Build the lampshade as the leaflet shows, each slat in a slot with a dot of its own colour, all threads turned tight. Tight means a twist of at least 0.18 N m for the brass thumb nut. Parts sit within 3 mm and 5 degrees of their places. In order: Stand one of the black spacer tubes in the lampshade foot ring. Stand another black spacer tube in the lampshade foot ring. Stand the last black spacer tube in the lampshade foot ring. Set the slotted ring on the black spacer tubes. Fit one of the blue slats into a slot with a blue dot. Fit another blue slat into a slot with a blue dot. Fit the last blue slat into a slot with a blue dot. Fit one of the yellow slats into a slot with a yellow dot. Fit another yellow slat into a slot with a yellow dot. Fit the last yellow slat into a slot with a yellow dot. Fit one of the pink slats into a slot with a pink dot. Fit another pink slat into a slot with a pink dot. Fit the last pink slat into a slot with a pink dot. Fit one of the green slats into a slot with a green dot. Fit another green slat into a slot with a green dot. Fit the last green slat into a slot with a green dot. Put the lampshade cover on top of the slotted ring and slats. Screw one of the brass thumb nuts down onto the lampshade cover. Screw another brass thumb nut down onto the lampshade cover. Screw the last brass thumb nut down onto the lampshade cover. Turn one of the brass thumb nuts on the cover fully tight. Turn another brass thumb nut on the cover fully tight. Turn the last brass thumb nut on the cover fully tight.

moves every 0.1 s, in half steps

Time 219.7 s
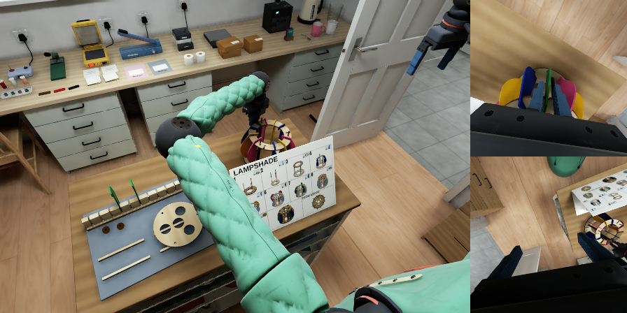C549 R649607438500600500405500469110e754573371 L526703480499600501578501563018e466619370

L479394483500490500500e494456492
L460410470500476500500e478464481
L435436455500456500500e459474468
L419470443499440498500e448484458
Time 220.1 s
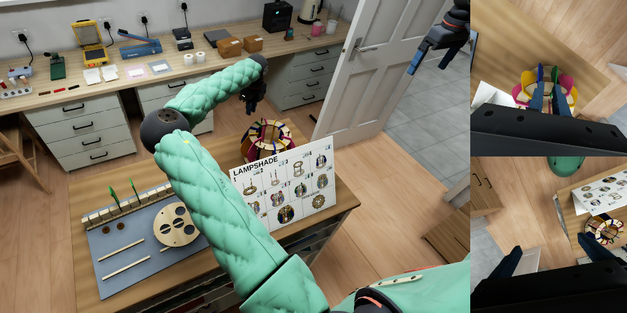C549 R649607438500600500405500469110e754573371 L519684475498600501567500574018e459609363

L405492434499430498500
L403494433499430498500
L404498430499430498500e440500442
L400498427500428500503e440498437
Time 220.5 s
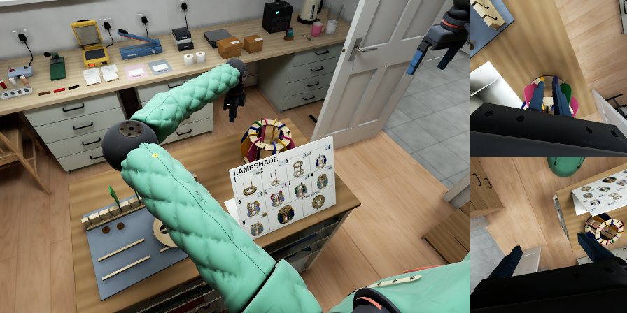C549 R648607438500600500405500469110e754574371 L499684461500600500523500597018e443606349

L403496428500430500500e445500437
L402498431499430498500e449502438
L400498432499428498500
L399498430499428498500
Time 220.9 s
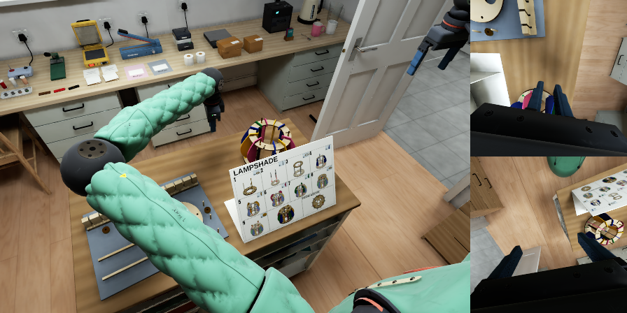C549 R649607438500600500405500469110e754574371 L479684448500600500472500596021e430605332

L401498429500430500500e456508432
L400500427500428500500e459502431
L399496430500428500500e464500431
L399496430499428498500e466508432
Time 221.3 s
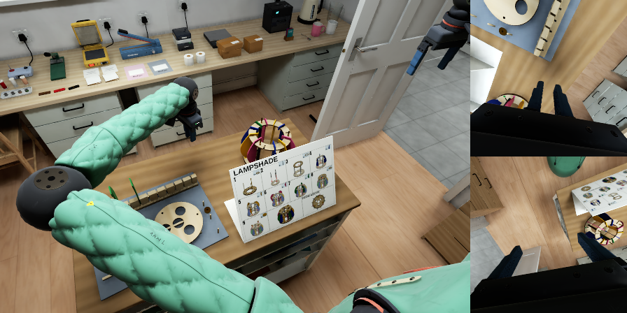C549 R648607438500600500405500469110e754574371 L459684434500600501429500571021e419605314

L399498430499428498500e468512431
L401498429500428500500e472512434
L402498431500430500500e475508432
L402498431500430500503
